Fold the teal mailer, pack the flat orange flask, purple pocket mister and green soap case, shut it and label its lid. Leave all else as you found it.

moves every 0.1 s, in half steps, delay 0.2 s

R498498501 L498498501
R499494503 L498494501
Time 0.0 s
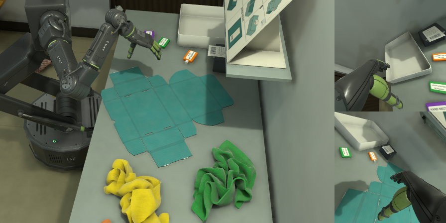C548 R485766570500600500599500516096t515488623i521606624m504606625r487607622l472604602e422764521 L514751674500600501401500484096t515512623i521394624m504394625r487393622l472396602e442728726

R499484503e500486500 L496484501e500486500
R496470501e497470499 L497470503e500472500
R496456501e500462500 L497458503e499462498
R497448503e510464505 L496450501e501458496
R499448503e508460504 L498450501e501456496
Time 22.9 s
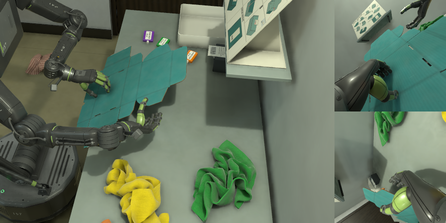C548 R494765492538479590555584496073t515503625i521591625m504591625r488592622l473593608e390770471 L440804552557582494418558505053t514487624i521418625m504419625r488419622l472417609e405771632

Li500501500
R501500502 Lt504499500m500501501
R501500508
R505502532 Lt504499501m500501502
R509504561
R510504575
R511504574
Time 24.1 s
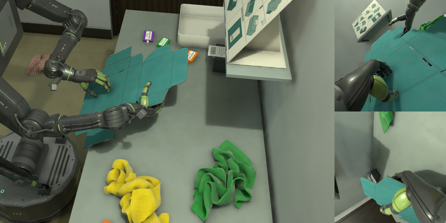C548 R497766516538479590555583496073t515503625i521591625m504591625r488592622l473593608e391774481 L440804552556582494418557505053t515487624i522419625m505419626r488419622l472417609e406771632

R475496502490488472500 L512512504504500535500t504498500i499501500
R478504504489488468500l500498501 L512512504505498538500
R474510505487490469500l500499500 L510514505506498542500t499499500i500500501
R468512505485490469500 L511516507506500542500t497500500m499499502
R463514504483492470500l499501500 L508516506505500543500t496501500e513482500
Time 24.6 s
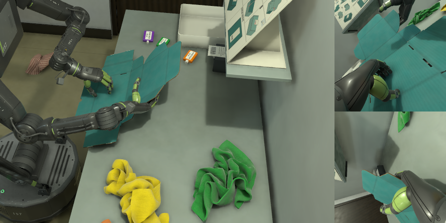C548 R489764518524479595576565495073t515503625i521591625m504591625r488592622l473592608e386779480 L441803552533595497406533506051t519486625i521420625m504421625r488419622l472417609e408767633

R462516505483492470500 L506518506506500540500
R458514506484492472500 L505518507504500537500
R458504506484494474500l500501499 L501518508504500530500t498501500m500497502
R458496506484496474500 L498518507504500522500t497501500i500498501
R450498509481494475500 L496518508503500514500
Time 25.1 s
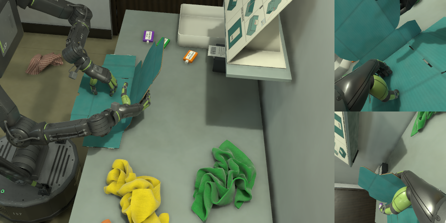C548 R478768519512489599591540494073t515503625i521591625m504591625r488592622l472593608e378784480 L443804552501600499400501507050t516486625i521421625m504421625r488419622l472417609e412763631

R440506511477494476500l500502499 L494520506503500509500t500500499i500497500m500496501
R438514509474496475500l500503499 L494520506t501500500m500496501
R442520510474496475500 Lm500496501
R446522510475498477500l499503499 Lm500496501
R449528512475500477500 Li500497501
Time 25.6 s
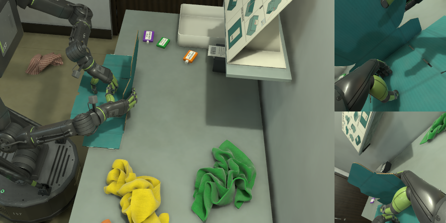C548 R463771521506507600599514493073t515503625i521591625m504591625r488592622l473593608e366789478 L443803552496600500400496507052t515487624i521420625m504421625r488419622l472417609e413762631

R453532512475500477500r500499500l499500500
R458534513475500477500 Lm500496502
R462536513477500478500l499498501
R471534514481500483500 Lm500496501
R484522510488502491500r500498500
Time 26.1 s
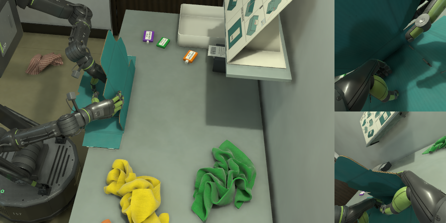C548 R451780523510529595599490492073t515503625i521591625m504591625r488592622l473594607e352793476 L443803552496600500400496507052t515487624i521420626m504420625r488419622l472417609e413762631

R499504504
R523476500502500516500
R550452497503498533500r499498500
R574440493502500542500l501500500
R590442491502500548500r500501500 Li501499500
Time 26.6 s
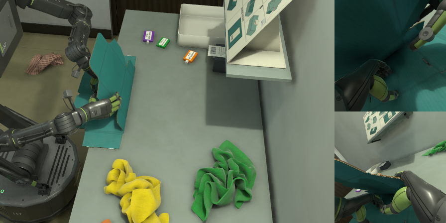C548 R451780524510535593599490493073t515503625i521591625m504591625r488591622l472593608e349793476 L443803552496600500400496507053t515487624i521419626m504419625r488419622l472417609e413762631

R606456488502500552500
R615472489502500554500
R597490491503502550500
R575506495501502544500
R562514495499500540500
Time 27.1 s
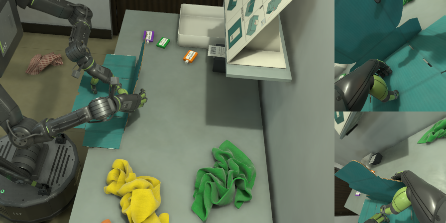C548 R477769521493532594593537494073t515503625i521591625m504591625r488591622l473593608e384776472 L443803552496600500400496507052t515487624i521420625m504420625r488419622l472417609e413762631

R556514497501500538500 Li500498501
R535510498500502525500
Lm500495502
hold
hold
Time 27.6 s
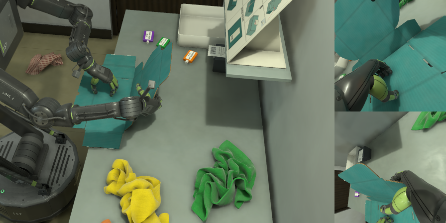C548 R490772520483527595576565495073t515503625i521591625m504591625r488591622l473593608e404757479 L443803552496600500400496507052t515487624i521420625m504420625r488419622l472417609e413762631

Lm499495502
Li500497500
L501500502500500500500
hold
L501500502i499500500
Li500502500m500496500
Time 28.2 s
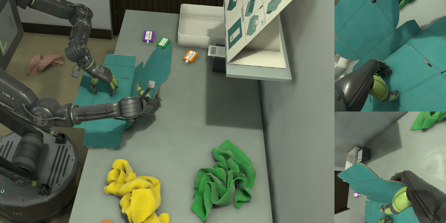C548 R490772519484527595576564494073t515503625i521591625m504591625r488591622l473593608e404757479 L443803552498600500400498507054t515487624i521418626m503418626r488419622l472417609e413762631

Lm500497500
hold
hold
L498498501500500500500m500499500
Lm501500500
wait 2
Lm500501500
R497500480 L497504503501500502500t500505500i500495500m500496500r500495500l501497501
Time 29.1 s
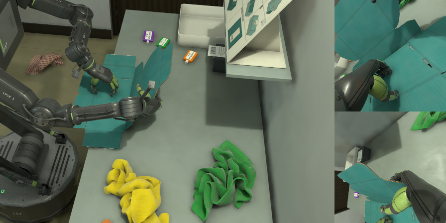C548 R490772520484527595576564494073t515503625i521591625m504591625r488591622l473593608e403757479 L443803552497600500400497507054t515487624i521419626m504417626r488419622l472417609e413762631

R499504432 L496514506502500506500m500495500
R495514402496496501500 L494510506503500508500l500498500
R483534404488490502500 L496490508502502506500m499495500l500498499
R470558432477482502500 L503478509501514504500i500498500
R455576469468476501500 L510478511498534501500m499500500
